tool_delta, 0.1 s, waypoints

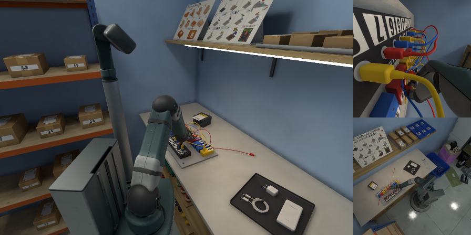R 94 675 1042, 64 66 40, -38 -19 91, 1, tips 14 34 124, 16 56 125, 7 44 63. Base. Camera 742, -1 45 89, 100 3 0

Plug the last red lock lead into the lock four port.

R506500497502504499499t504515495i503484494m500500500 B500500500
